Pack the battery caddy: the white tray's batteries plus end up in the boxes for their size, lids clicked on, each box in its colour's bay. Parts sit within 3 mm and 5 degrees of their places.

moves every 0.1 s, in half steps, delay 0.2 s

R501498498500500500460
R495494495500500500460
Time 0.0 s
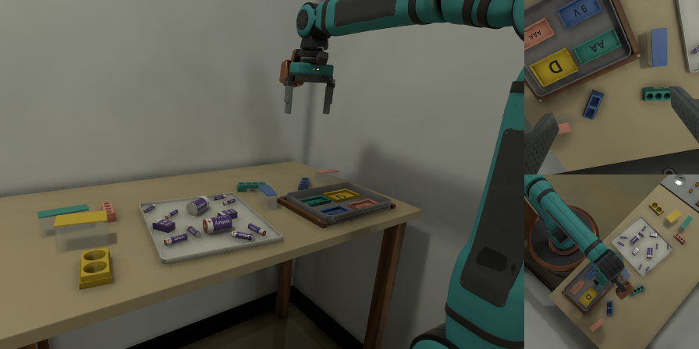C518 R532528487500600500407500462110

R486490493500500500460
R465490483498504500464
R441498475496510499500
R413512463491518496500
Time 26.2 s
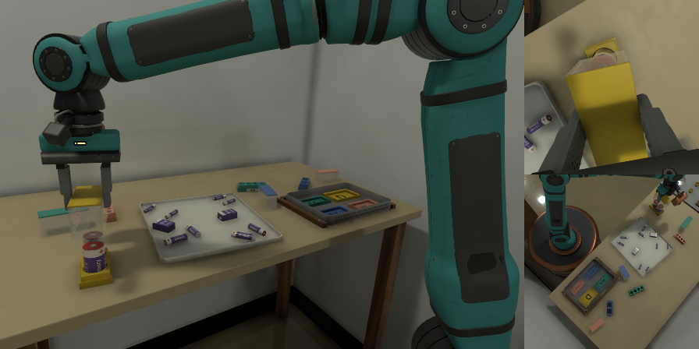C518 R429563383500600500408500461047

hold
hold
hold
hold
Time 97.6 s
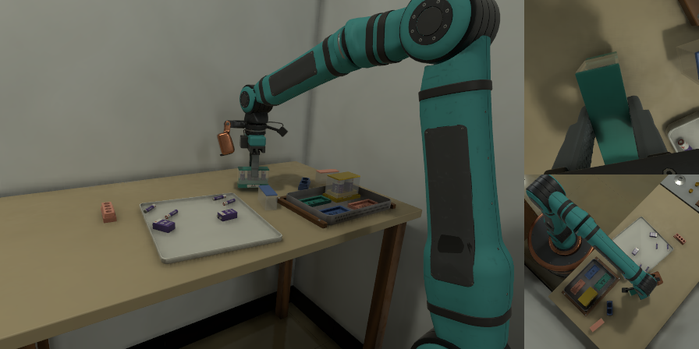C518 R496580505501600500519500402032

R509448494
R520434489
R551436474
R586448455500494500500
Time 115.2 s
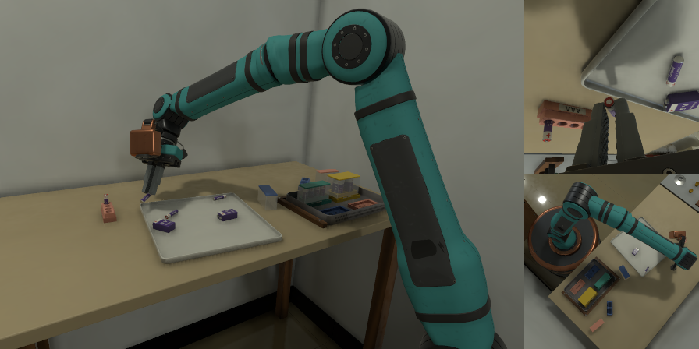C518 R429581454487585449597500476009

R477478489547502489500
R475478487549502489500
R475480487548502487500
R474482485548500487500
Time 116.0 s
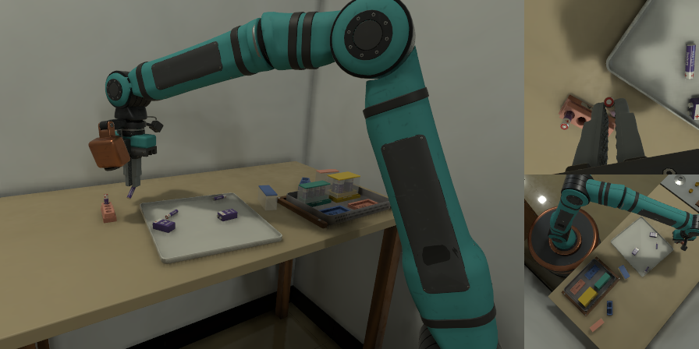C518 R421575450500600499597500475009

R472490484548502487500
R472492484546500487500
R472494484547500489500
R472496484547500489500
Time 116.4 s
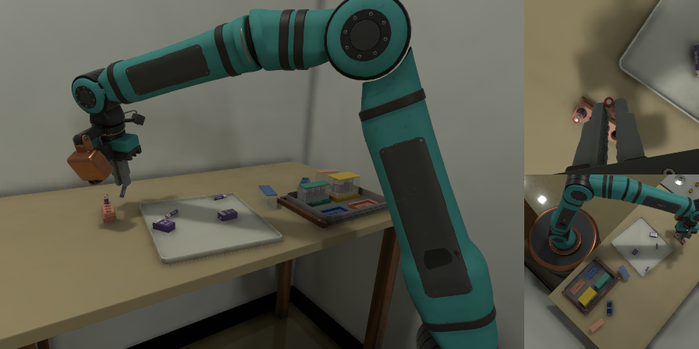C518 R416574448508596526596499474009

R472498484547500489500
R472502486544500488500
R475504487540500489500
R479506488535500490500
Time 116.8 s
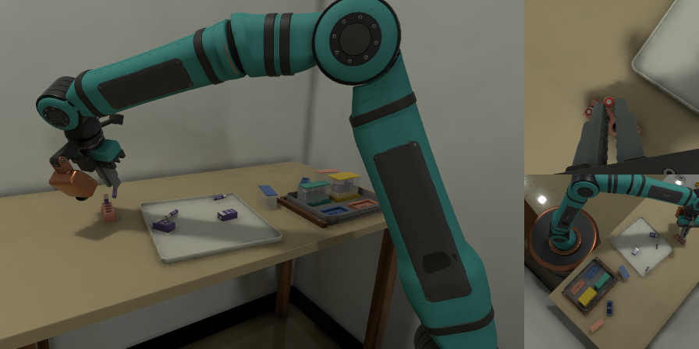C518 R411574445514586550596500474009

R483512490525500494500
R490516492518500496500
hold
hold
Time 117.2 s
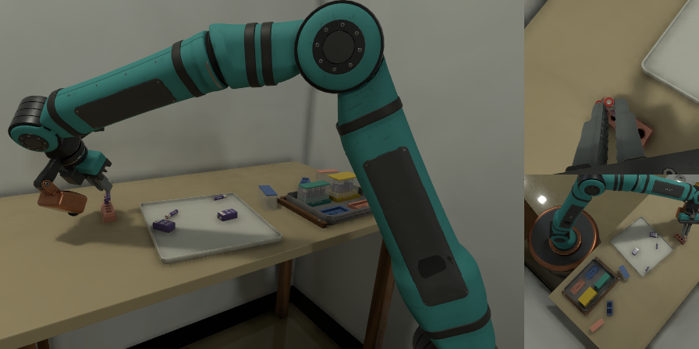C518 R407576443518573565596500473009

hold
R502498500
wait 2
R502502500
R502508500500502500500
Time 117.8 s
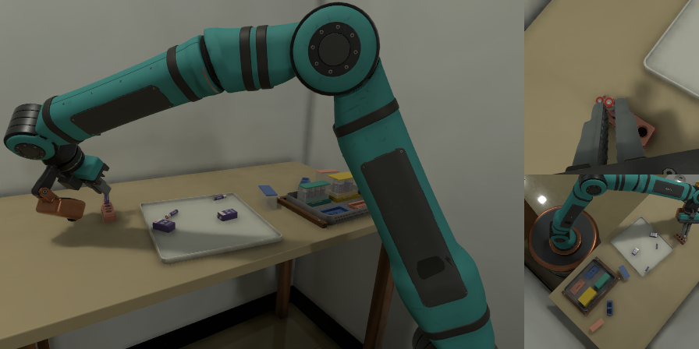C518 R407577443518572567596500474009

R502516500
R502520500
R502522500
R502522500
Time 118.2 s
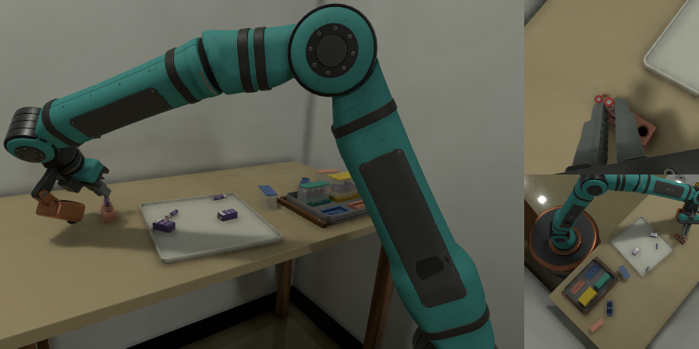C518 R407579443519572566596500473009

R502518500
R503512497
hold
hold
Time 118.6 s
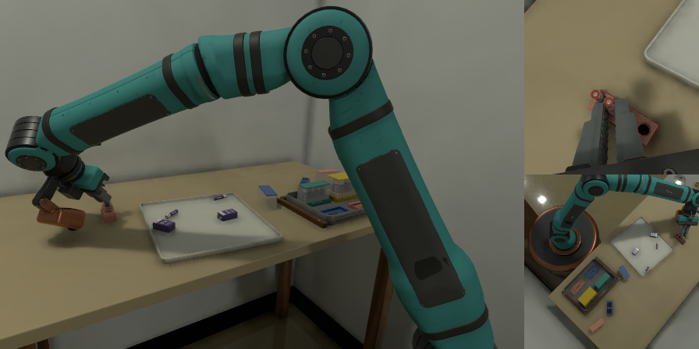C518 R407583443519572567596500473009

R502496500
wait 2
R502496500500500500510
R502496500500500500506
hold
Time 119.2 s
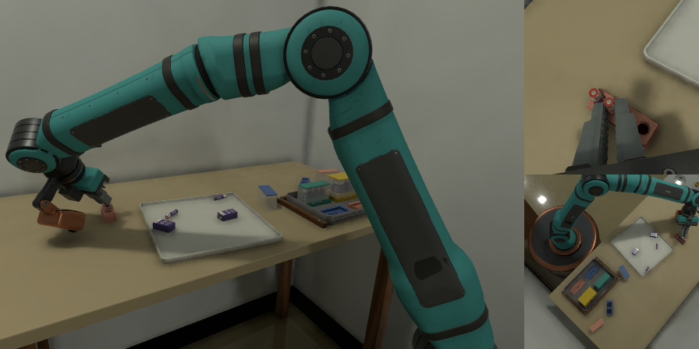C518 R407584443519572566596500473009

hold
R502492500
R502480500
R509462502499500502500
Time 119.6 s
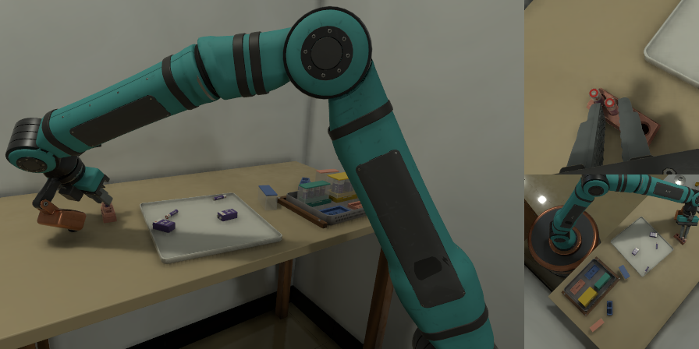C518 R407584443519572566596500473015

R520444508497502503500
R537442516487504505500
R553454525475508508500
R560470529466512512500
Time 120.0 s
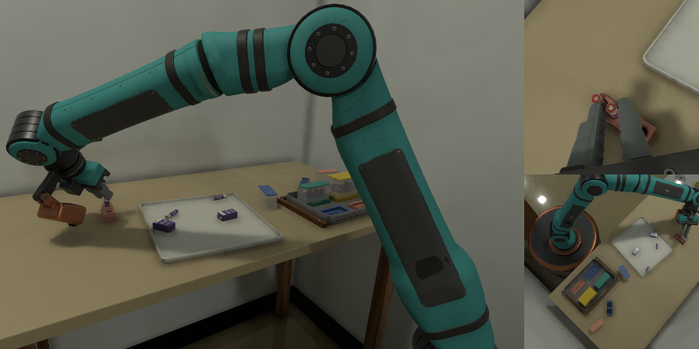C518 R408579444519573566596500472015

R564482530460516513500
R562488529457516516500
R562492529457516516500
R560492529457516518500
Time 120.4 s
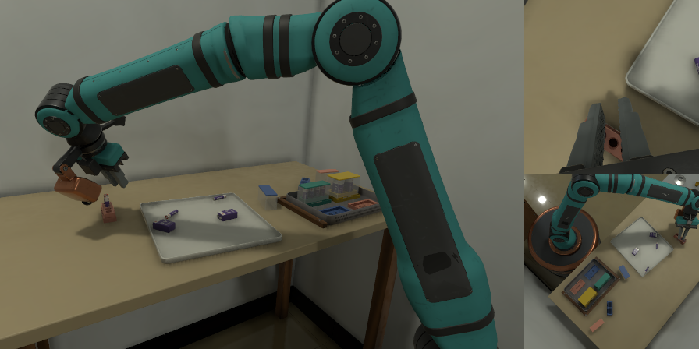C518 R417573448518584552594500467015

R562494529457516520500
R560496527457518520500
R562496527458518522500
R560498529458516522500
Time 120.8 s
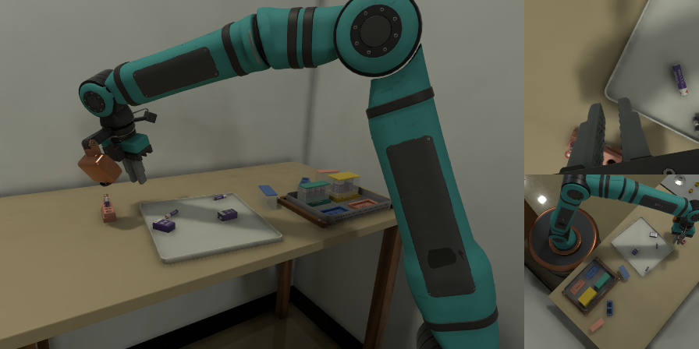C518 R426573453513595528591500458015

R562496529460516524500
R562498529460516524500
R560500529461516526500
R560500529461516526500
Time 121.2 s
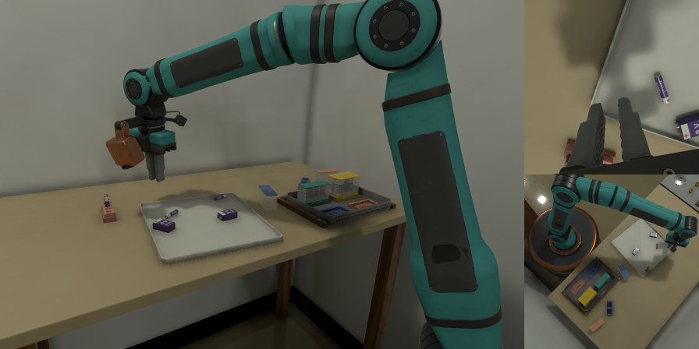C518 R436573458502600504587500450015

R560502529461516527500
R562504529463516527500
R562504529464516529500
R562506529464516529500
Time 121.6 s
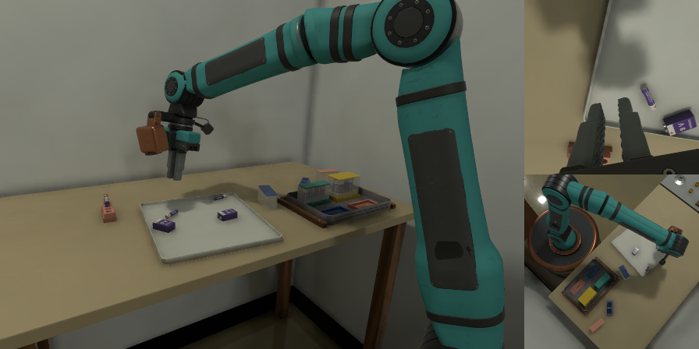C518 R445574463488598482582500442015

R560506529466516530500
R558508530466516530500
R558510528468516532500
R558514528470516530500
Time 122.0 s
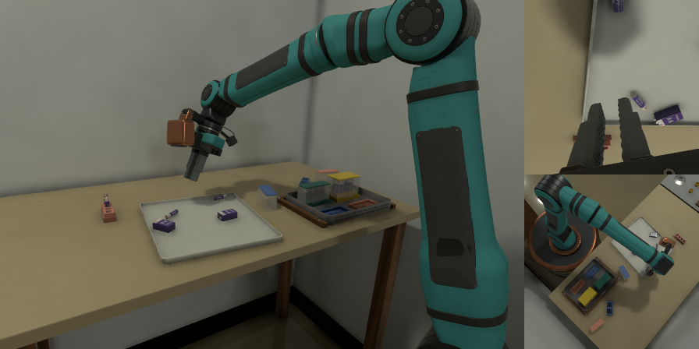C518 R455575468470589465576500435015

R555518526475514526500
R548522522480510519500
R537524516489506513500
R523520509
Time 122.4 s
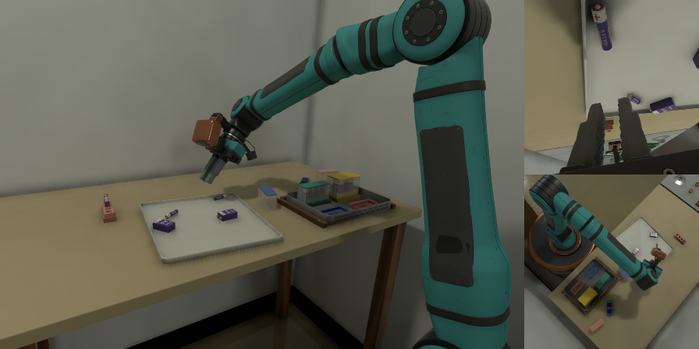C518 R464577473452575454570500428015

R513512503
R506504501498500500500
hold
hold
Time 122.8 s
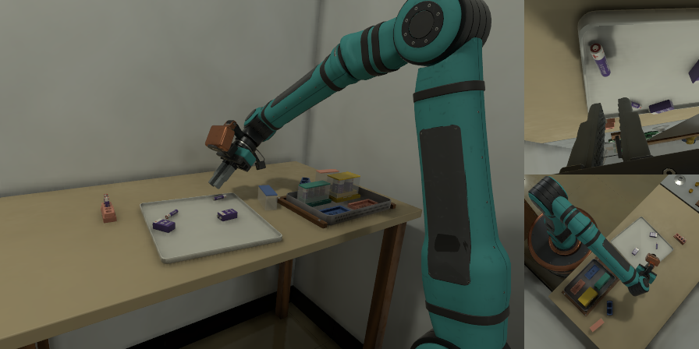C518 R469581475447569451568501427015

hold
R501506498
R501516498
R501528498
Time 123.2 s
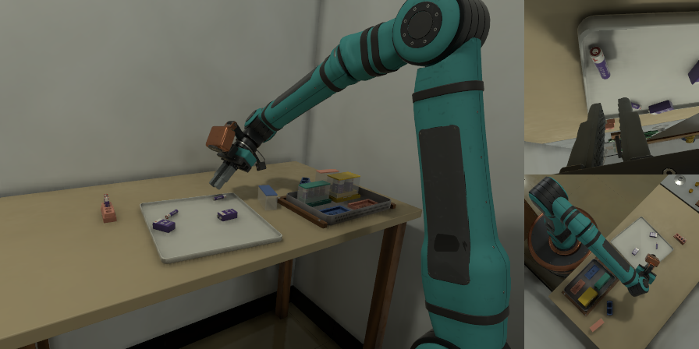C518 R469581475447569451568500427015

R502534500
R502532500
R502528500502498500500
R502520500
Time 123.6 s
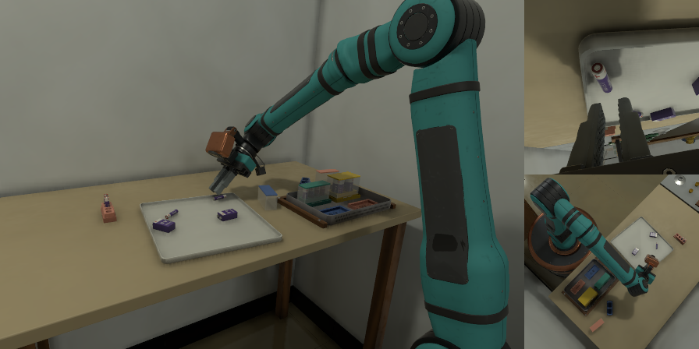C518 R469587475447569451568500427015

R501512498
R501506498500500500500
hold
hold
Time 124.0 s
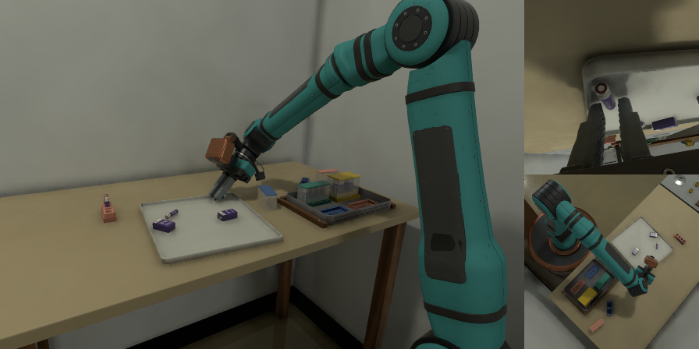C518 R469590475448570451568500427015

R502498500500500500485
hold
hold
hold
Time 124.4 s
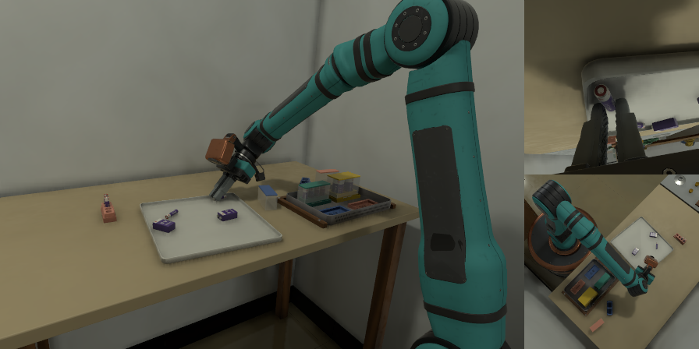C518 R469590475448569451568500427009

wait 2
R502492500
R501486498
R499480486
R498480474
R496490466
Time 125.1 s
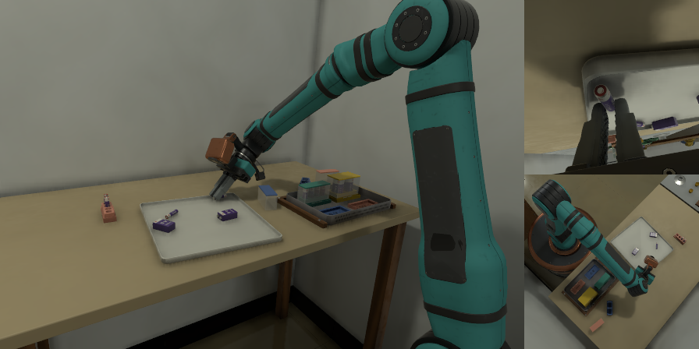C518 R469589475448570451568500427009

R496502466500502500500
R498512476
R501512485
R503508493
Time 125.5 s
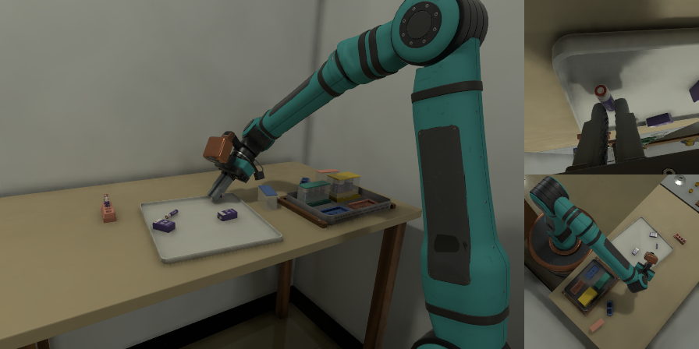C518 R468589469447570451568500427009

hold
hold
hold
R502498500500500500510
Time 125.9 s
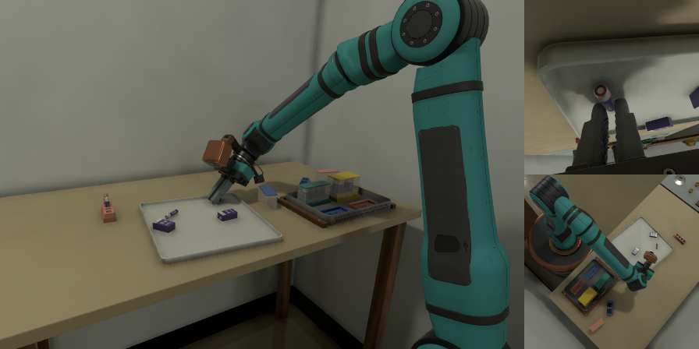C518 R468590469447570451568500426009

hold
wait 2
R502494500
R504488501
R510480506
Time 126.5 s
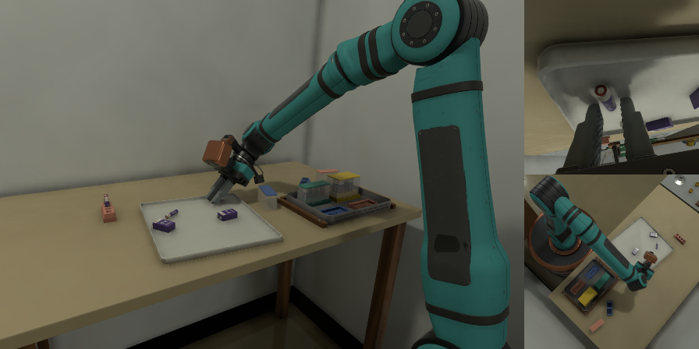C518 R468590469447570451568500426019

R525478519
R538484530
R536496531
R525508521
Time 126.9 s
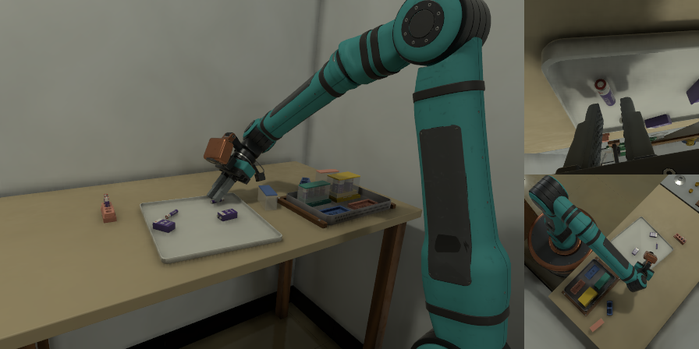C518 R469588470447570451568500426019

R513510511
R507506504
hold
hold
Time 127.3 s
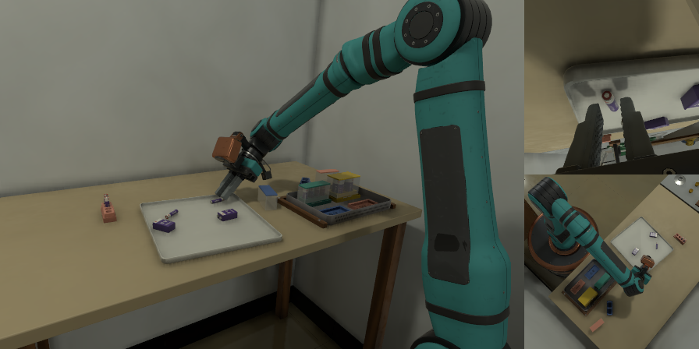C518 R474589474447569451568500426019

hold
R502500500500498502500
R502502500
R502504500
R502504500500498500500
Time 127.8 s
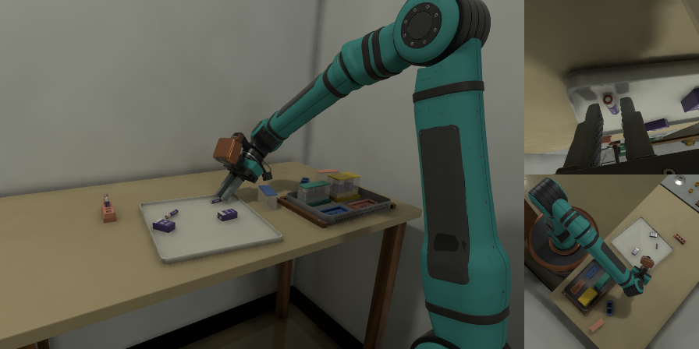C518 R474589474447569451568500427019

hold
hold
hold
R501496498500500500481
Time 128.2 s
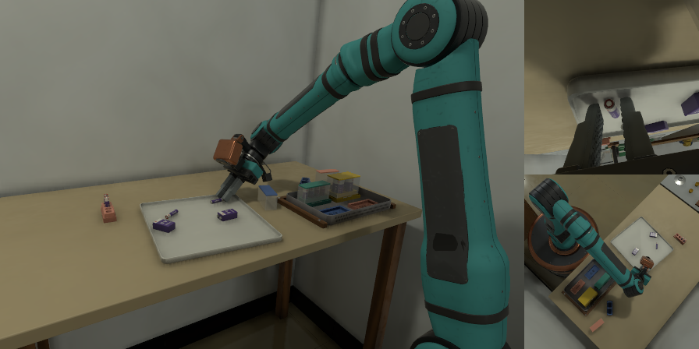C518 R474590474448569450569500427019

hold
hold
hold
hold
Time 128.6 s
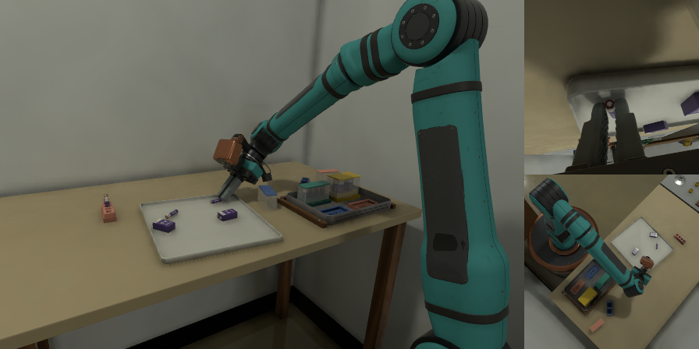C518 R474590474448569450569500427009

hold
R500486500
R500474498502500500500
R488456493505498495500
R474446484510496489500
R457448475518490481500
R448456471525488476500
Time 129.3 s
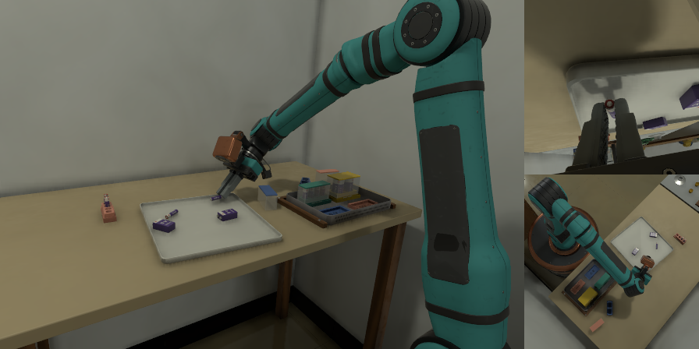C518 R473586474449571451569500428009

R443466468531486472500
R441472468533486472500
R441476468534484471500
R441480468534484471500
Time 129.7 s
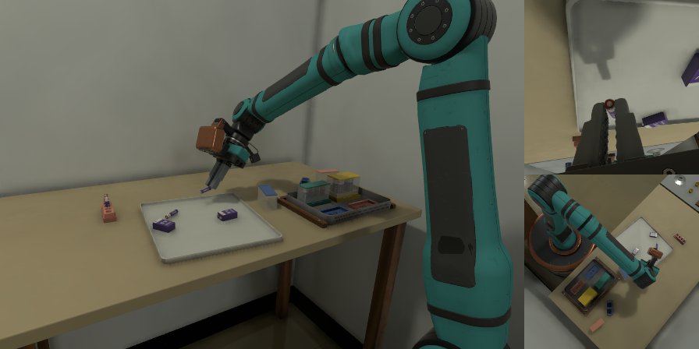C518 R465579469463583459574500433009

R441482466537484473500
R441482466537484473500
R441484466537484475500
R441484466537486475500
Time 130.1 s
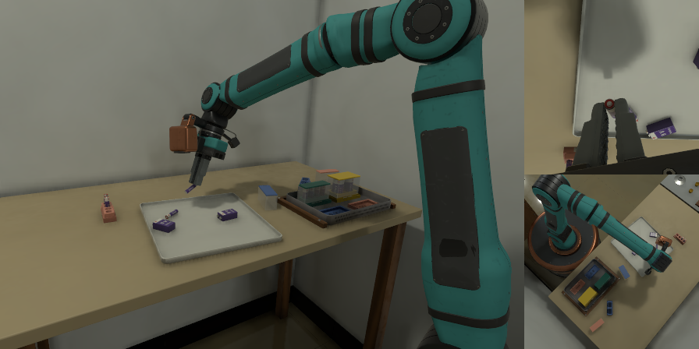C518 R455577464481595474580500440009

R441486466538486477500
R441488466538484477500
R439490467540484476500
R439492467540484478500
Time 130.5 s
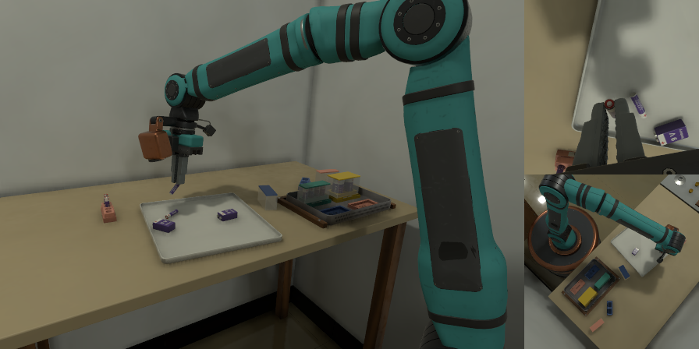C518 R446575459494599491584500446009

R439492465541484480500
R440492465541484480500
R439494465543484480500
R439494467543484482500
